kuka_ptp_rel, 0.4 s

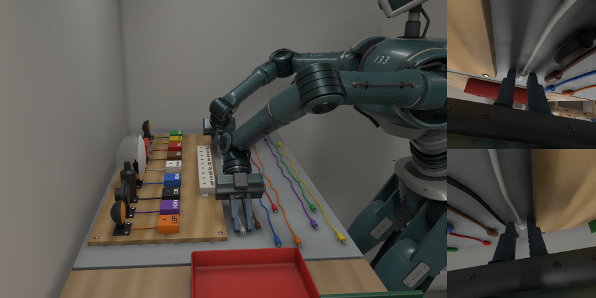R joints 89 33 -116 75 -120 93 -47, 551 -366 19, 8 -71 -70, 99 10 0, 18. L joints 98 26 -131 85 -99 95 -24, 479 313 16, -9 71 -70, -99 -12 0, 18. Torso joints 355. Base. Camera 514 1242 494, 1 -95 -30, -100 -1 0

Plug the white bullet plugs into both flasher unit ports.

R: PTP_REL {A1 -0.52, A2 0.25, A3 -0.21, A4 -0.51, A5 -0.34, A6 -0.80, A7 -0.18}
L: PTP_REL {A1 0.00, A2 -0.04, A3 0.01, A4 -0.05, A5 0.03, A6 0.04, A7 -0.03}
L: GRIP(18.4)
